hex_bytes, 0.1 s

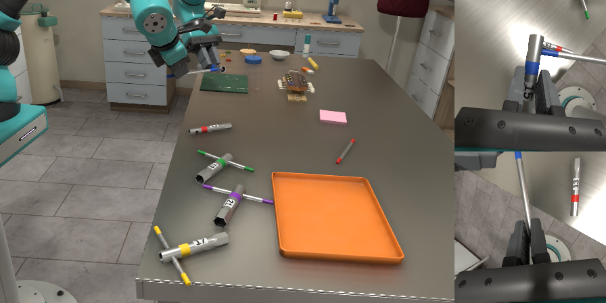R -101 334 1055, 27 82 51, 54 31 -79, 7. L -26 346 1168, 39 73 -57, -83 0 -56, 18. Camera 497, 3 47 88, 100 -6 0

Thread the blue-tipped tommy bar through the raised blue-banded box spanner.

800800800800800800FFF8037F37FC800800800FF5
